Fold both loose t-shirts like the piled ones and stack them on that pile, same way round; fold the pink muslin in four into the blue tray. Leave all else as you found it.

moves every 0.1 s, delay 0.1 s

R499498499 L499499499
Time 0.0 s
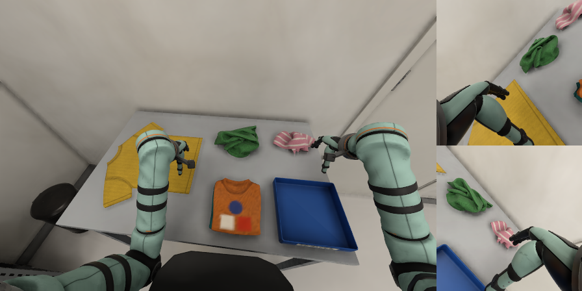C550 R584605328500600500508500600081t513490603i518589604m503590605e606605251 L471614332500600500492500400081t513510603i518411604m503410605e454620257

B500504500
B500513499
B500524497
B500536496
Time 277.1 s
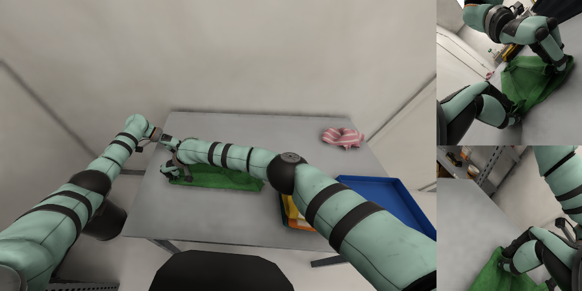C550 R457641328500600500401500510002t513527605i518540605m503542605e541576294 L459641358527596497404527510002t513472605i519459605m503456606e422591293

hold
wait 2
Ri495491496
R502502499
R502498499 L502497499
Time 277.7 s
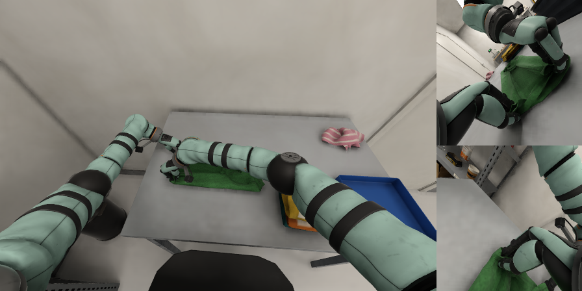C550 R457641328500600500401500510000t513528605i521538604m504542605e541576294 L459641357527596497404527510002t513471605i519458605m503456606e422591293

R503492499500500501500t502521493 L502491499500500501500
R504484498500500502500 L503483498500500502500
R506477498501500503500 L505477497501500503500
R508474497501500503500m500494497 L508474497501500504500
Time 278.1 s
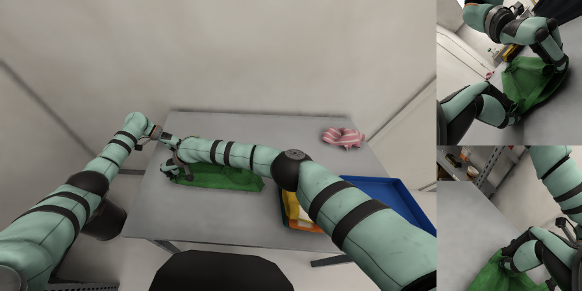C550 R458638327499600500401499511000t512530605i521538604m504541605e544574295 L460637357525597497404525510002t513471605i519458605m503456606e420591291

R509473496500500503500 L510474497500500504500
R511474497500500504500 L511475497500500504500
R513477497500500504500 L512476497500500504500
R516478497500499503500 L516477497500501504500
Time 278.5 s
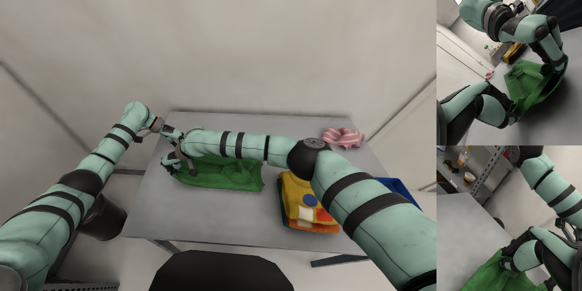C550 R461627327493600501401493511000t512530605i521538604m503541605e553569299 L464627356519598498402519510002t513471605i519458605m503456606e417590292

R518479497500499503500e523489504 L519479497500501504500
R519481496500500503500 L519481497501500504500
R519484496499500502500 L519483496501500503500
R515488497499500502500 L516487497500500502500
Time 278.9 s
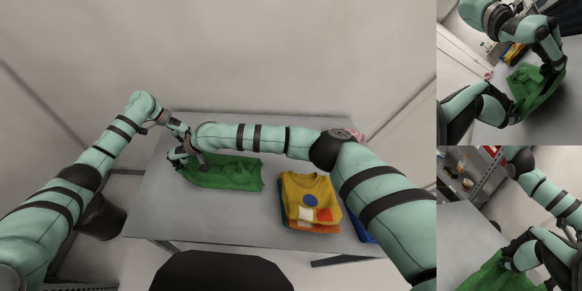C550 R468618326489599502401488510000t512530605i521538604m503541605e564564301 L471618355512599499401512511002t513471605i519458605m503456606e417587294

R511491497 L511491498500500501500
R507495498 L506495498
Rt503519493 L502497498500500500500
hold
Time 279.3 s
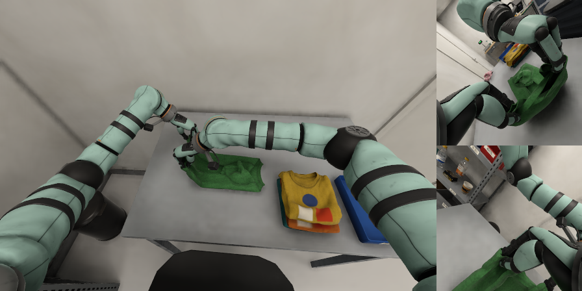C550 R473615325487599501401487511000t512530605i521538604m503541605e570563301 L475615355510600499401510511002t513471605i519458605m503456606e418585296

hold
L501498499
hold
R502497498 L503498499
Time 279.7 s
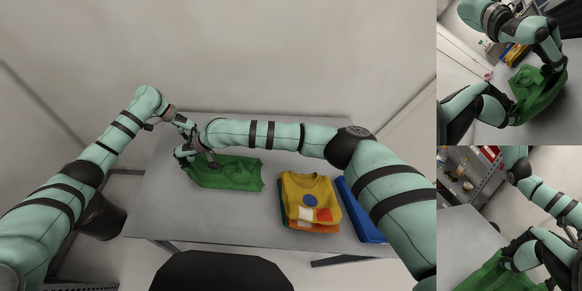C550 R473615325487599501401487510000t511530605i521538604m503541605e570563301 L475615355510599499401510510002t513471605i519458605m503456606e418585296

R507495498501500501500 L507495498500500501500
R513493497501500502500 L512492497500500502500
R518490496500500502500 L518490496501500503500
R522489496500500502500 L523489496501500504500
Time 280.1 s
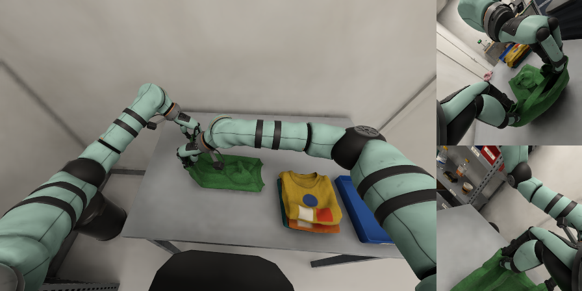C550 R477613325485599502402485510000t511530605i521538604m503541605e574562300 L479613354508600499401508510002t513472605i519458605m503456606e420584297

R525490496500500503500 L525489496500500504500
R526491496500500503500 L526490496500500504500
R526492496500500503500 L526491496501500503500e519497508
R526495495500499503500 L526494495501500503500
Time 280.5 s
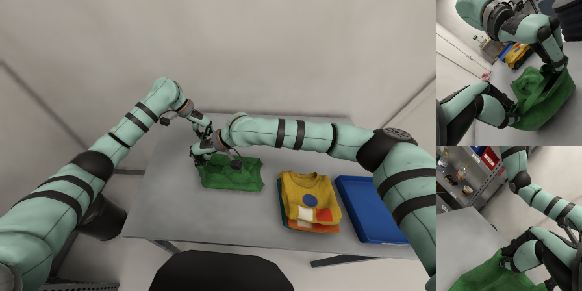C550 R487609323481598503402481510000t511530605i521538604m503541605e585561298 L490609353502600499401502511002t513472605i519459605m503456606e425582300

R526497495500499503500 L526497495501500504500
R526499495500500502500 L527498496501500504500
R527501495500500502500 L527500495500500504500
R527502496500500503500 L527501495500500504500
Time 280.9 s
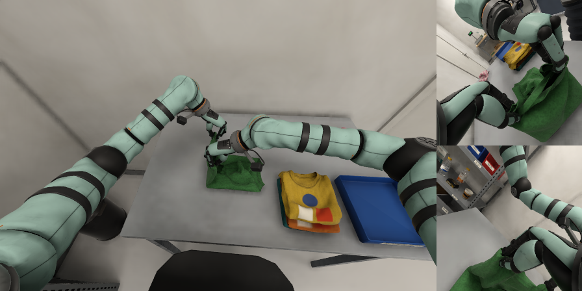C550 R498608322477597503403477510000t511530605i521538604m503541605e596563292 L501608351496600500401496511002t513472605i519459605m503456606e433580303

R527504496500500503500 L527503496501500503500
R526505495500500503500 L526504495501500503500
R525506495500500503500 L525505495501500504500
R524507496500500503500 L525506495501500504500
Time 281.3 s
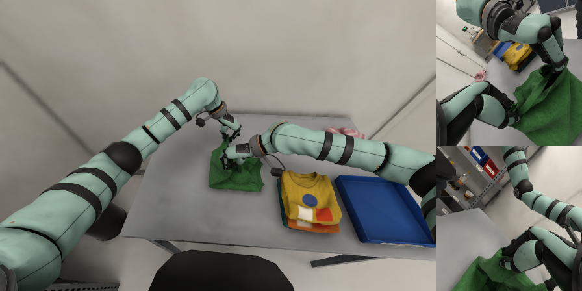C550 R510610320472596503405472510000t511530605i521538604m503541605e607566285 L513610350490599500401490511002t513472605i519459605m503456606e442578305

R523508496500500503500 L524508496501500504500
R522511496500499503500 L522510496501500504500
R522514496500500503500 L522513496501500504500
R521517496500500503500 L521516496501500504500
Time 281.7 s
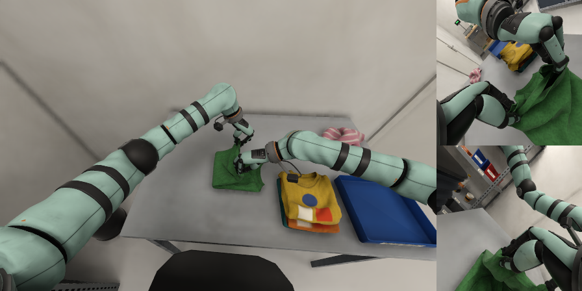C550 R521615319467594503406467510000t511530605i521538604m503541605e614570276 L523615349483599501402483511002t513472605i519459605m503456606e453576305

R518519497501500503500 L518517496501500504500
R514520497501500503500 L514519497501500505500
R511521497500500503500 L512520497502500505500
R509521498500500503500e498515490 L509521497502500504500
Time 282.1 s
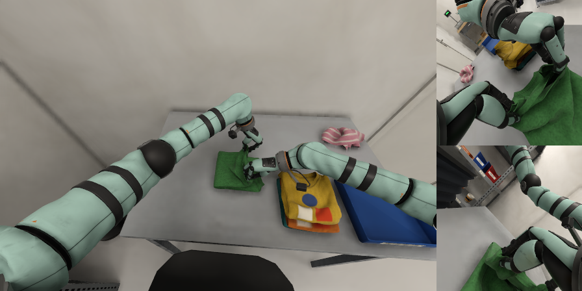C550 R528624318462593504408462509000t511530605i521538604m503541605e617578268 L531624348476597502404476510002t513472605i519459605m503457605e465575303

R506520498500500503500 L506520498501500504500
R504517498501500502500 L504517498501500503500
R502513499501500501500 L502512498501500502500
R500508499500500501500 L500507499501500502500
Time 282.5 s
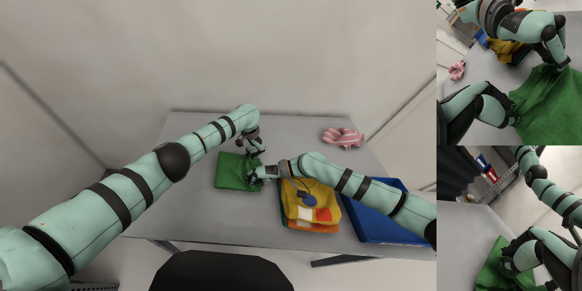C550 R531633318458591504410458509000t511530605i521538604m503541605e616584263 L534633348471596503405470510002t513472605i519459605m503457605e474574300

R499503499
hold
hold
hold
hold
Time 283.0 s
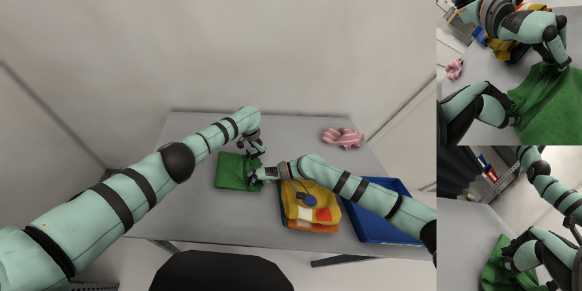C550 R531635318458590504410457509000t511530605i521538604m503541605e615586262 L534635348469595503405469510002t513472605i519459605m503457605e477572299

L497498498
R498498499 L496498497
R497498499 L496498497
hold
hold
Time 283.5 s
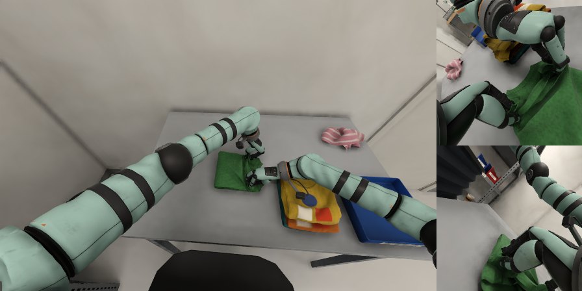C550 R531635318458590504410457509000t511530605i521538604m503541605e615586263 L534635347469595503405469510002t513472605i519459605m503457605e475574299

hold
R501501499 L500500498t502480493i498512495e506493501
R502502499t502510496i496499499m501503499 L501501498t501488496i499503498m501499499e509492501
R503501499t502493500i498513502m501512500 L502500498500500500500t500505500i501486502m501485501e511493498
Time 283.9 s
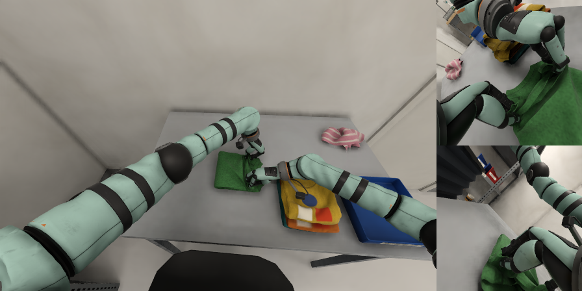C550 R531635318458590504410457509000t511530605i521538604m503541605e615587262 L534635347469595503405469510002t512472605i517458605m503457605e476573299

R504501498t502481500i498528501m500526500 L503500498t501517500i502476501m501476501e511494497
R504499498500500498500t503479500i500528501 L504499498500500498500t500520499i501475500m500480499e509495497
R504498498500500496500i498519498m500515500 L504498497500500497500t500515499i500482498m500487499e506497498
R505497499500500494500t500494499i499509498m500506500 L504497498500500496500t500506499i500491498m500495499e502498499
